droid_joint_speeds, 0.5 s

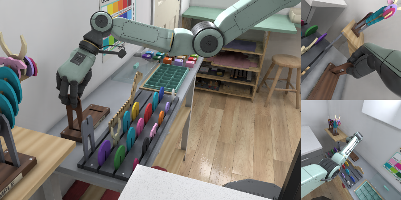R joints -15 45 58 33 -75 -72, 769 307 122, 26 3 -97, 13 99 7, 2, tips 20 44 148, 31 63 150, 9 65 150, -14 52 67. Torso joints 659. Base. Camera 343 1002 580, 21 -84 -50, -97 -26 3

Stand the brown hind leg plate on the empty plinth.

[0.00, 0.00, -0.01, 0.00, 0.01, -0.01, 0.96, -0.004, -0.025, 0.007, 0.003, 0.014, 0.004, 0.001, 0.010, 0.004, 0.000, 0.000, 0.000, 0.000, 0.000, 0.000, 0.000]
